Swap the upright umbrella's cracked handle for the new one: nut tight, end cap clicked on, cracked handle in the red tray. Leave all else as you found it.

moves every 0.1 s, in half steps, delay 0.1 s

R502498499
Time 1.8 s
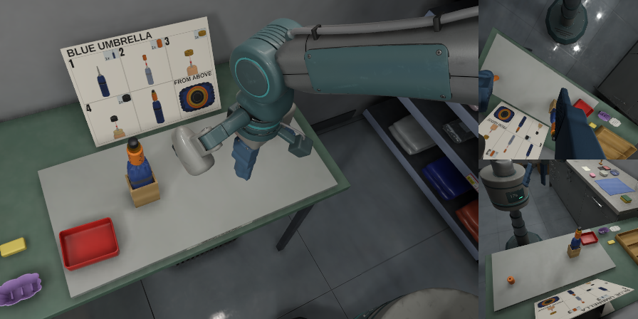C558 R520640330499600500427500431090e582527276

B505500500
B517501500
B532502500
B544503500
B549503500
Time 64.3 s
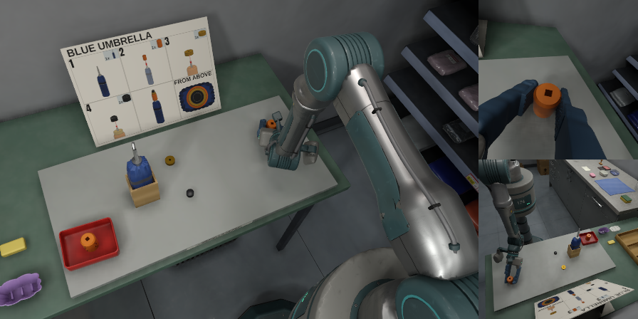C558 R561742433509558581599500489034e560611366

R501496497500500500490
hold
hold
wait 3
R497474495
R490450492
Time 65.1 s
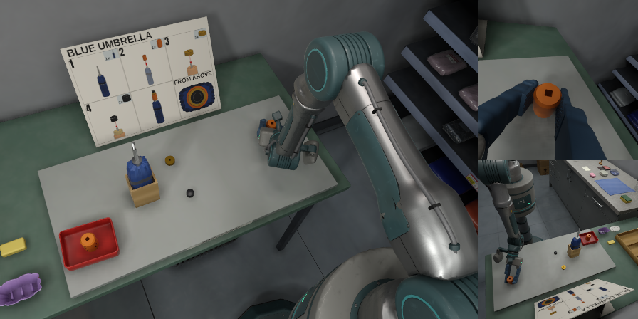C558 R561742433509558581599500489034e560611366

R468426478499496498500
R446420460497492495500
R420418444498488494500
R407420435498486494500
R399422431498484494500
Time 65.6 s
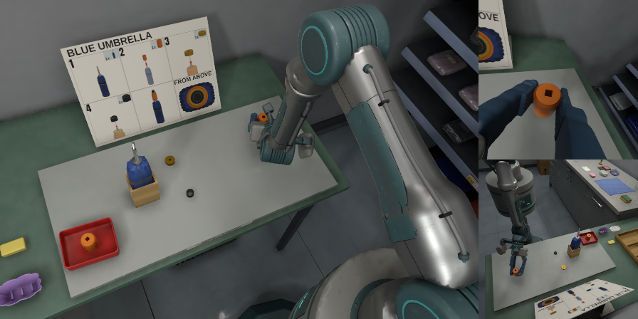C558 R549724425506559580600497495034e553594360

R397420432498484497500
R399420434501484497500
R399420434501484497500
R400416436503484498500
R401412437503486501500
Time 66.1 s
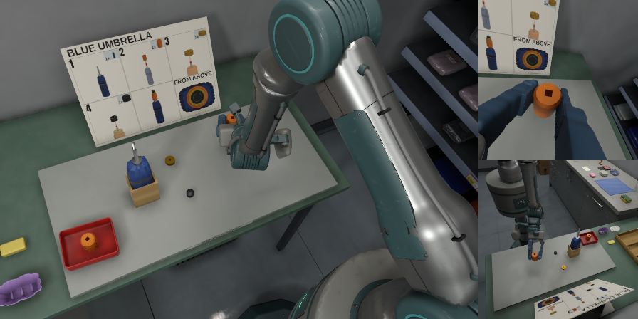C558 R523704408497560580599493509034e538575343

R404410438504486502500
R406410438502486503500
R407410435502484503500
R406414434499482503500
R401422430499480503500
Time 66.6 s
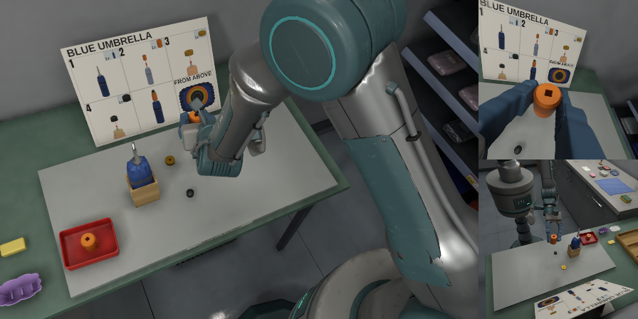C558 R499682392486558580598495521034e532557322

R399432431498480504500
R401448434499480506500
R409462441499482506500
R422476457498484504500
R435484469498488504500
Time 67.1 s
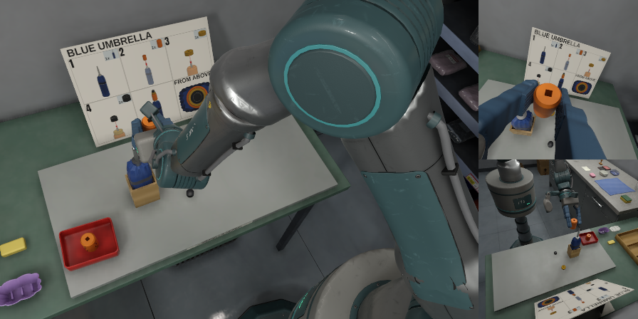C558 R474669375471558576593498537034e531547305

R455492487
R473498499
R488500504
hold
hold
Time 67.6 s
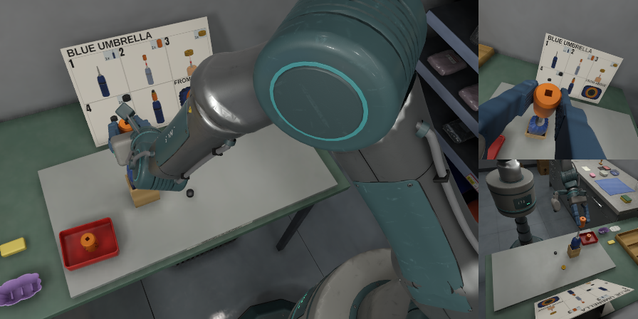C558 R465668373468558575592499540034e528548302

hold
hold
hold
R507496503
hold
hold
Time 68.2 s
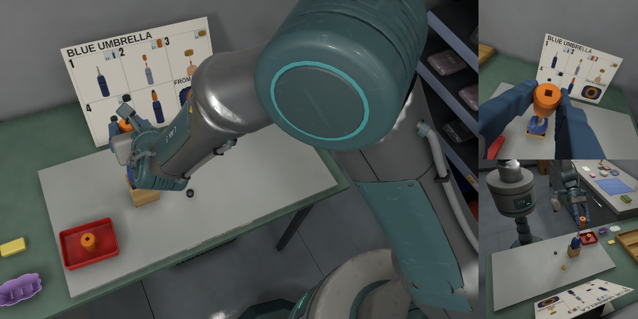C558 R465668373468558575591499540034e528548302

R504498499
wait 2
R503512498498500501500
R502526496
R502536496
R501538497
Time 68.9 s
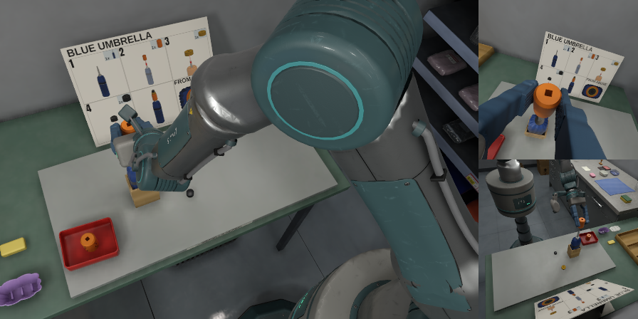C558 R466670373467559574592500540034e527550303

R503538498
R504538499
R504540499
R504544499
R504548499
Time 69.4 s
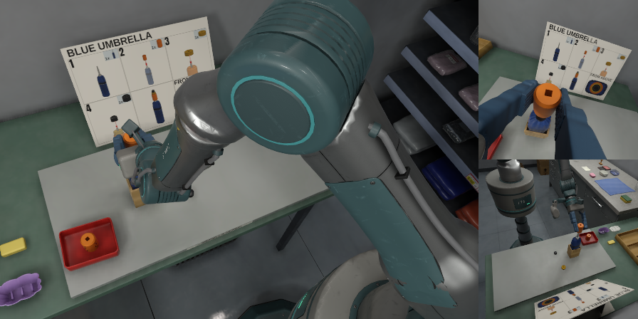C558 R466681373467559574592500540034e521557306

R503548498
R503540498
R503528498
R503514498
hold
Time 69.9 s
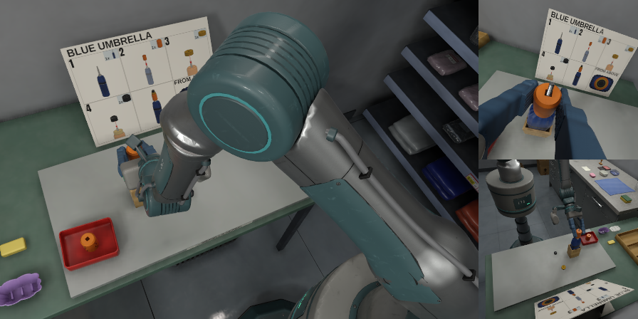C558 R466692373467558575592500540034e515566309

hold
R504504499499500498516
hold
hold
hold
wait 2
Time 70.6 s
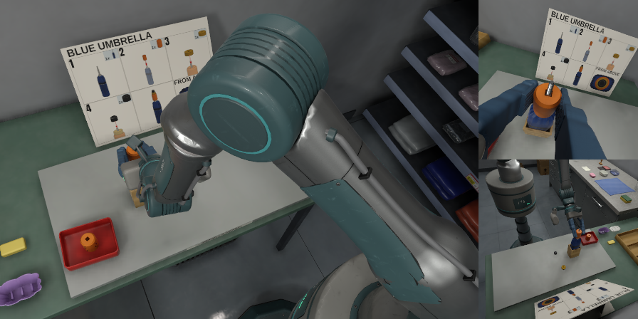C558 R466692373467558574591501540034e515566310

hold
hold
R505494497
R515486483
R525478466
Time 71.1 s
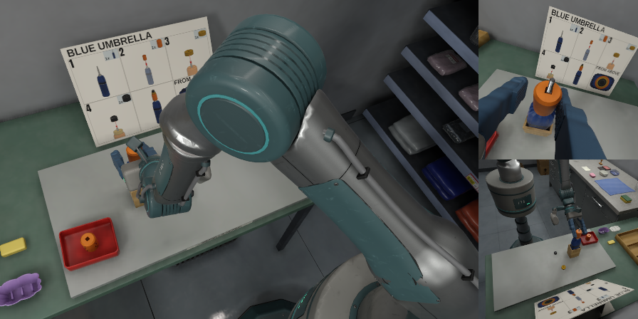C558 R466693373467559574591500540050e515566310

R532472451499502498500
R538474449498504494500
R556488461490514485500
R580508482479526476500
R594528510466540475500
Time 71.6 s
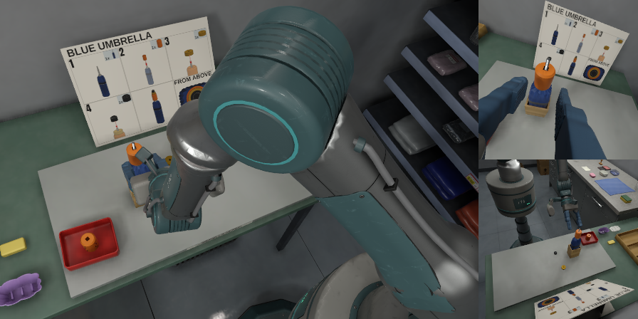C558 R476689362476564573594495535050e518558303

R595544536458550478492
R579556562458556488500
R558562577462558497500
R530568589468560503500
R509574594472562505500
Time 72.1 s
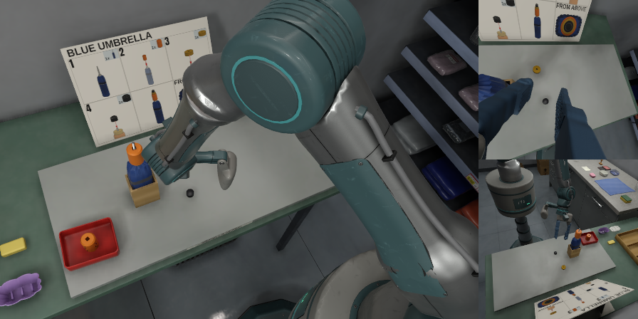C558 R495702375512586550599489494042e523561315

R485584588472562505500
R468590573469560504500
R458590548466552507500
R458582527464542511500
R464570508465532512500
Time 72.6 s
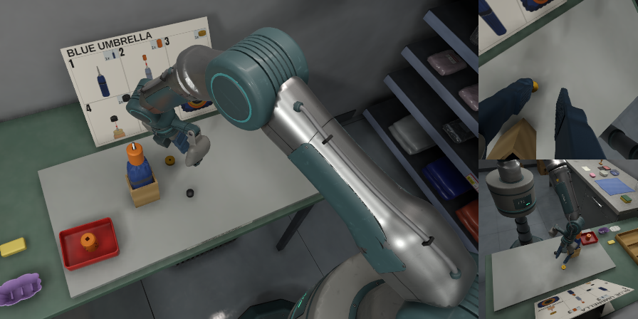C558 R488724394526596513585484450042e520591336

R472558498469522514500
R483542492476514514500
R492526491484508511500
R498510494
hold
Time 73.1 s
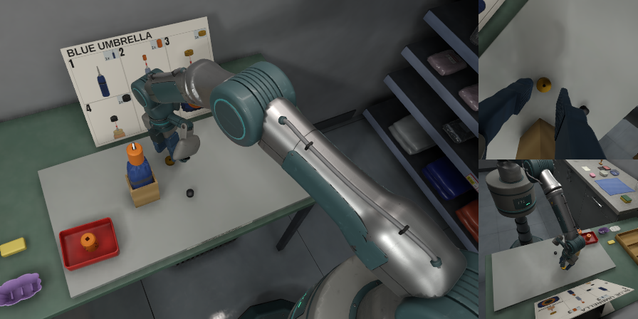C558 R483736394517598488579479442042e522614345

hold
R501498497
hold
R501510497
R502530499
R500546500498502501500
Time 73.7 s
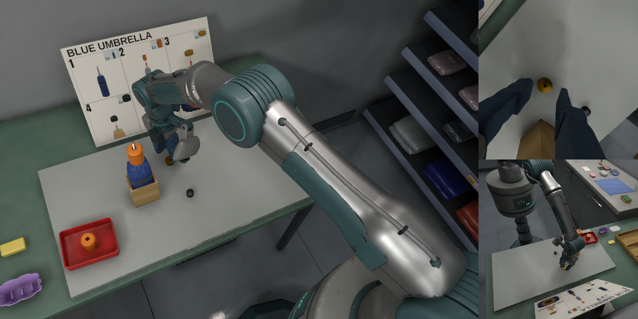C558 R482737393517598488579479442042e522615345

R498546501
R498534501500500500500
hold
hold
R501502497500500500460
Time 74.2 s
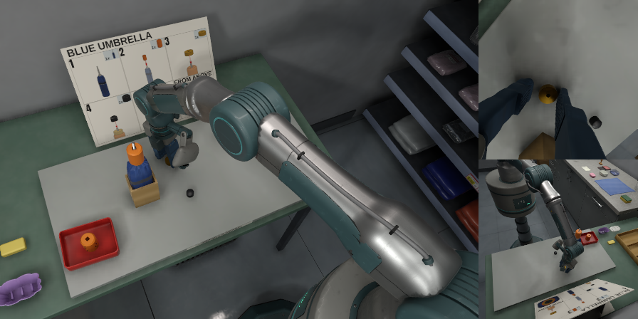C558 R482745394516598487578479442041e522626345

hold
hold
hold
hold
hold
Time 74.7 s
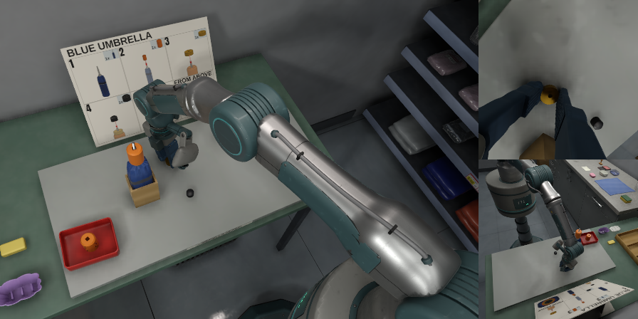C558 R482746394516598487578479442026e522626345

hold
hold
R502470496500496500500
R501438494498490501500
R496398483497474502500
R497376468492458503500
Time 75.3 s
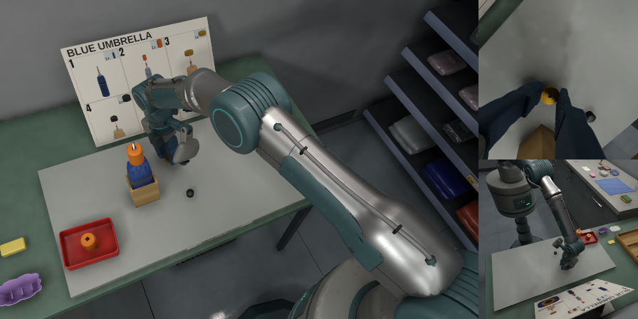C558 R481739394516598488581479446026e522620345

R499360457492442506500
R505356451487432506500
R510358447489420505500
R509360446492414506500
R500366444498408504500
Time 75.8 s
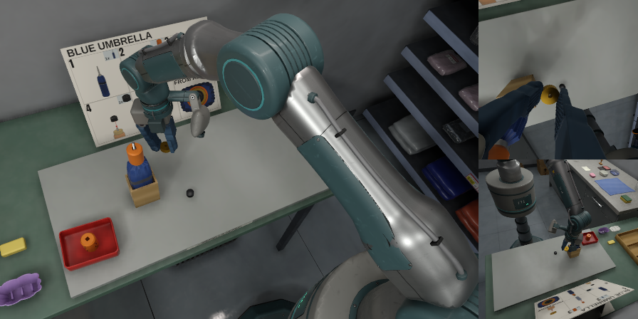C558 R482705383517598491598482500026e523586337

R487374443503408501500
R473394446507416500500
R460412452510426500500
R456434465510440500500
R459452475508454502500
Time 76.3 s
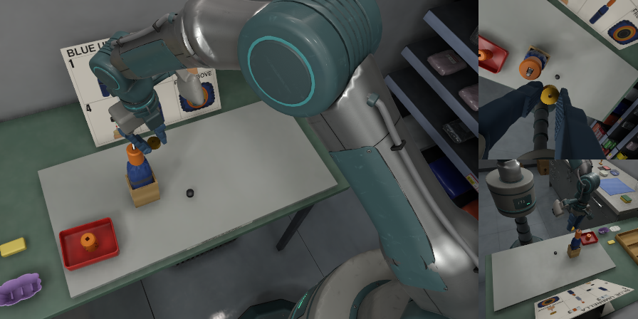C558 R476678369516598509574482565026e527560319

R468470488506468501500
R476482497504478502500
R487492502501488502500
hold
hold
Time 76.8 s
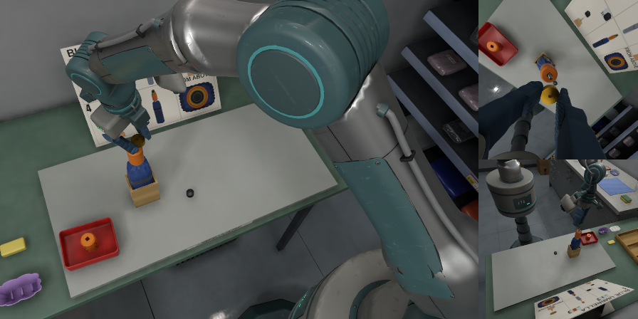C558 R469673367513598516558479579026e526556313

hold
R504496499
R501498502
R490506510
R480514516501500502500
R481520515
R490518507
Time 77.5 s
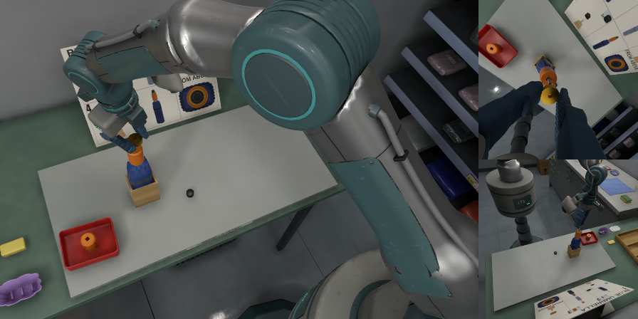C558 R467675369513598516558479579026e524559314

R498516501
R503514498
hold
hold
hold
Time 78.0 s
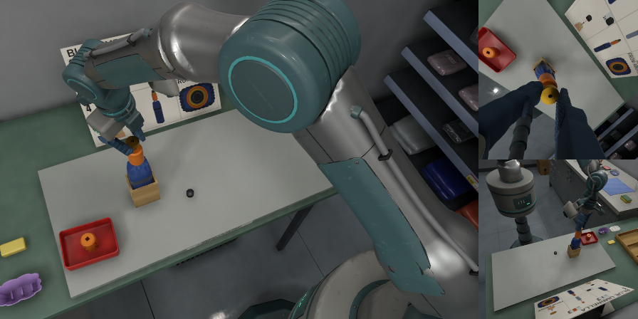C558 R465679370512598517558479579026e522562315

hold
hold
R502498499
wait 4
R502502499
R502508499
R503512498
R504512499
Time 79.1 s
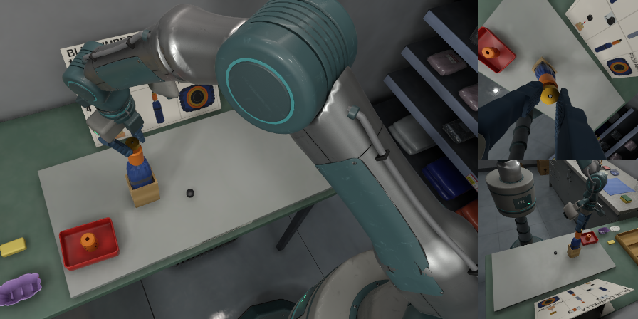C558 R465681370512598517558479579026e522562316

R504508499
R502504499500508500500
R505500494500548500500
R510500490500594500500
R511500488500622500500
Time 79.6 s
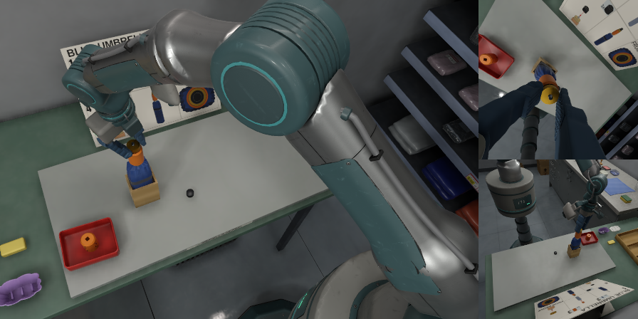C558 R466682369515598514573479565026e521564316

R509500484500628500500
R506500484500630500500
R503500483501630502500
R499500484500628500500
R495500486500628500500
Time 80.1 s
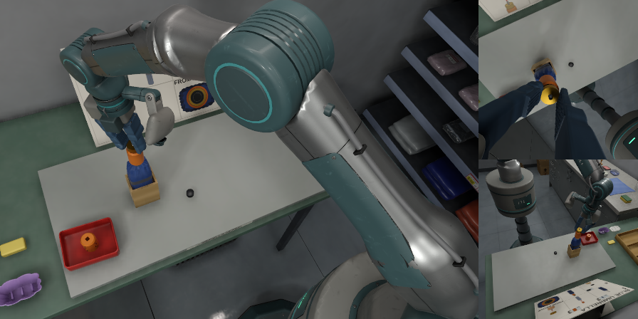C558 R467683366519598493591480463026e520570321

R492500488500630500500
R490500490501630502500
R490502492501628502500
R488502496501628502500
R488502501500628500500
